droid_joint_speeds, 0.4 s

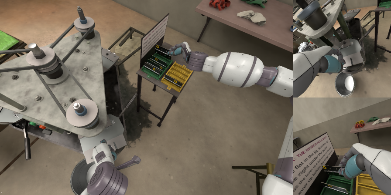R joints 80 103 -54 102 37 -47 141, 683 -832 850, 74 -3 -68, -1 -100 3, 0, tips 22 49 152, 29 67 154, 6 65 154. L joints 121 21 -81 119 56 -93 77, 630 -135 782, -13 4 -99, -95 29 13, 0, tips 45 -96 117, 40 -136 149, 7 -50 80. Torso joints 210. Base. Camera 512 -158 1461, 18 -44 -88, -85 -52 8

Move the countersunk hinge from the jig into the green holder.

[-0.04, -0.07, -0.10, 0.01, -0.32, -0.02, 0.18, 1.00, 0.000, 0.000, 0.000, 0.000, 0.000, 0.000, 0.000, 0.000, 0.000, 0.00, 0.00, 0.00, 0.01, 0.00, 0.00, 0.00, 1.00, 0.000, 0.000, 0.000, 0.000, 0.000, 0.000, 0.000, 0.000, 0.000, 0.000, 0.000, 0.000, 0.000]
